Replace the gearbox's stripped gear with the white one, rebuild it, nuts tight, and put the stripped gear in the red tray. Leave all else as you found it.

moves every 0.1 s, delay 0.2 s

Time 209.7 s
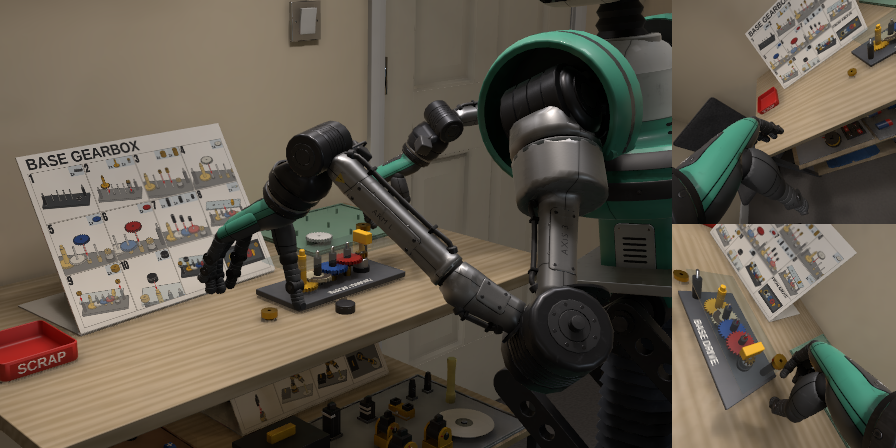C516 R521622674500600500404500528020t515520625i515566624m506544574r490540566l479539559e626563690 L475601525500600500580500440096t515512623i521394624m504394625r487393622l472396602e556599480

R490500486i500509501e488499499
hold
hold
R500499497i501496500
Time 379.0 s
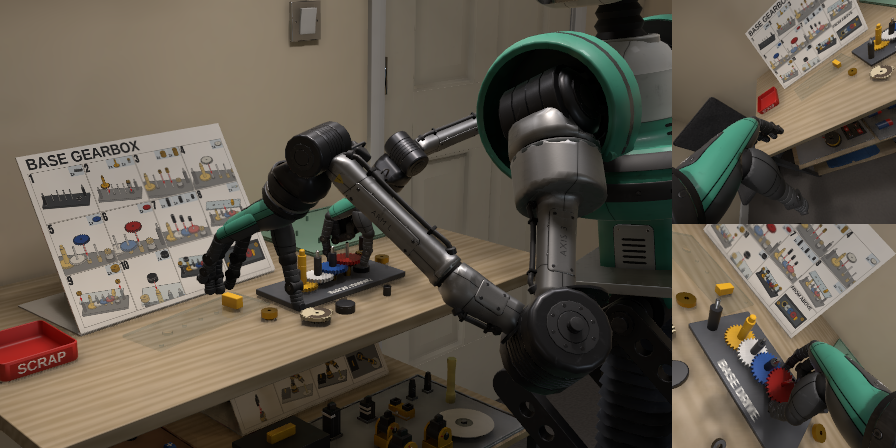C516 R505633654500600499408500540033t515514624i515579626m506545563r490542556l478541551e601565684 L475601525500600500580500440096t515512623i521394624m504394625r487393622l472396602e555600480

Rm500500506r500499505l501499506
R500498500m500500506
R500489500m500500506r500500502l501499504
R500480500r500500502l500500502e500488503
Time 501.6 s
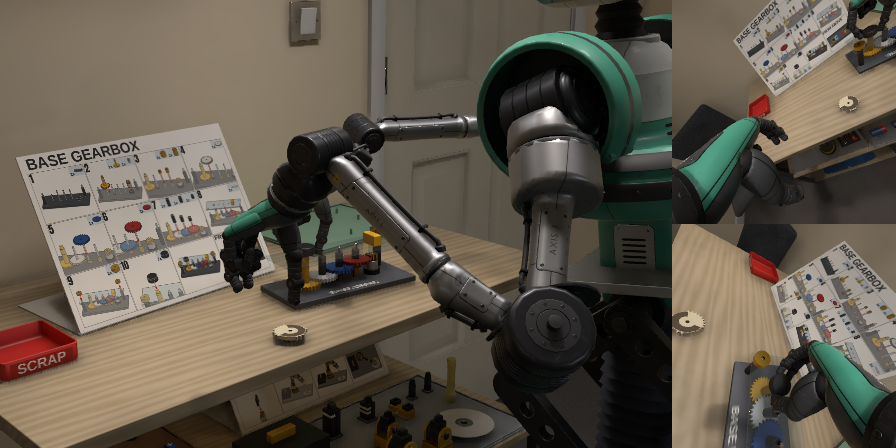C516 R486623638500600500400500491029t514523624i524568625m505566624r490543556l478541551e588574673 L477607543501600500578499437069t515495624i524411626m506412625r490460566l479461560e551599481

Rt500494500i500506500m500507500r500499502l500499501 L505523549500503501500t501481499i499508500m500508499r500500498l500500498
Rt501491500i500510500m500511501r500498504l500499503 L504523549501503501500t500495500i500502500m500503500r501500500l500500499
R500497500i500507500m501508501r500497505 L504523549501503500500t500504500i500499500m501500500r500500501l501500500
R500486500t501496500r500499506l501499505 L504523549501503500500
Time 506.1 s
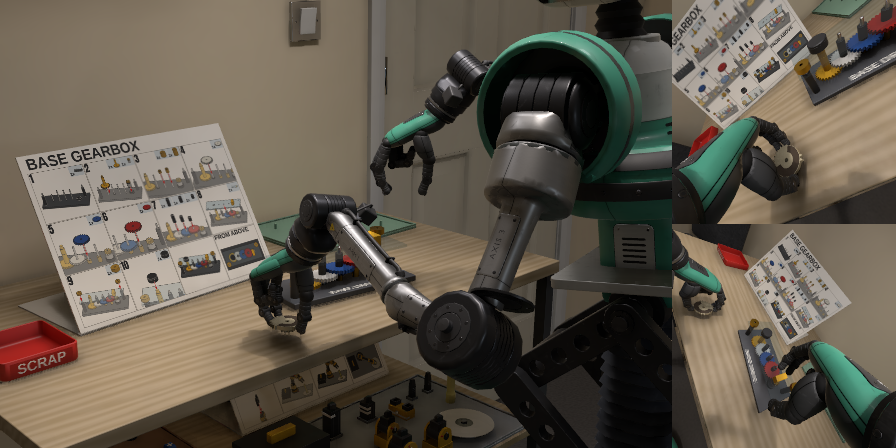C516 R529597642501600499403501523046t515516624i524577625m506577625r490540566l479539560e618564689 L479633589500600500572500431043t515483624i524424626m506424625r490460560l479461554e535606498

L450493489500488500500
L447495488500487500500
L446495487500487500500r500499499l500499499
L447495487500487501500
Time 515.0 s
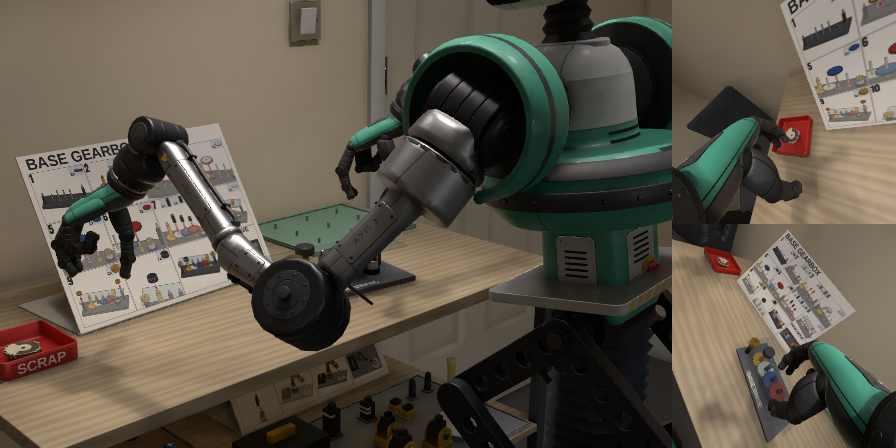C516 R514597633500600500405500531046t515516624i524577625m506577625r490540566l479539560e607564673 L417606570499600500598501478061t515491624i524415626m506416625r490460566l479461560e488599505

L500501500500500499500
hold
hold
hold
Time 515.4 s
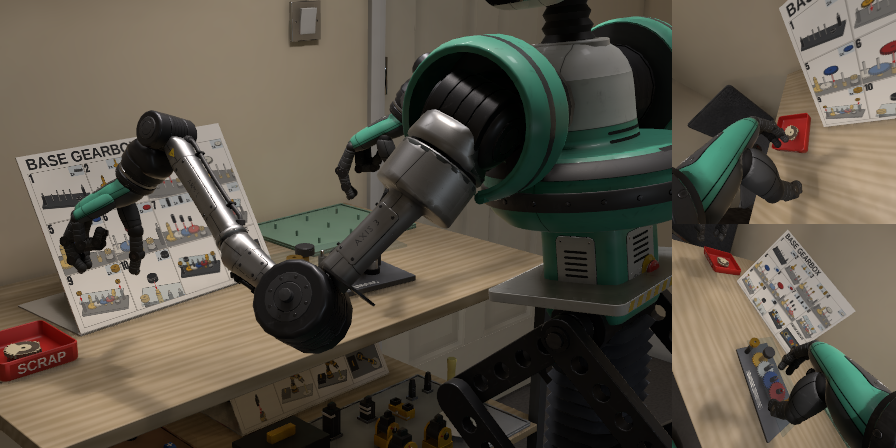C516 R514597633500600500405500531046t515516624i524577625m506577625r490540566l479539560e607564673 L418606570500600500598500478061t515491624i524415626m506416625r490460566l479461560e488599505

hold
hold
hold
hold
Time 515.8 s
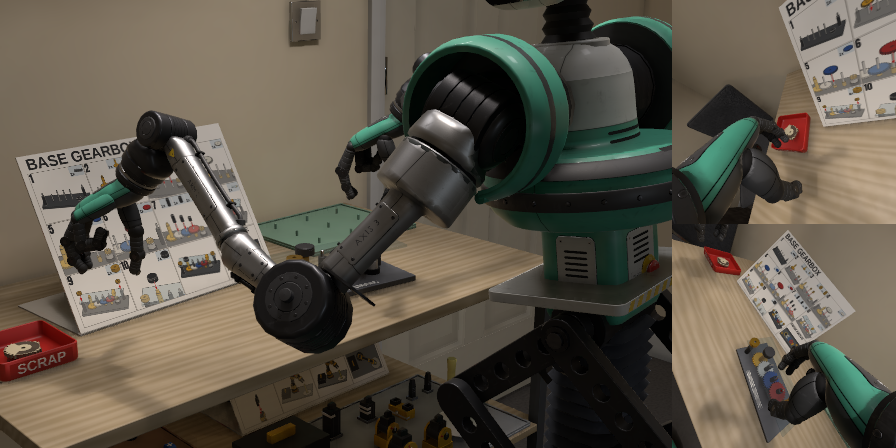C516 R514597633500600500405500531046t515516624i524577625m506577625r490540566l479539560e607564673 L418606570500600500598500478061t515491624i524415626m506416625r490460566l479461560e488599505

L500499500
hold
hold
hold
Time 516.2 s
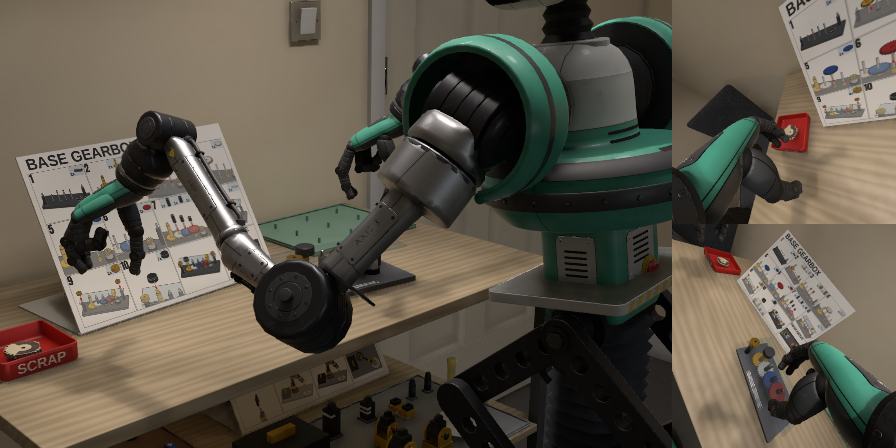C516 R514597633500600500405500531046t515516624i524577625m506577625r490540566l479539560e607564673 L418606570500600500598500478061t515491624i524415626m506416625r490460566l479461560e488599505

done
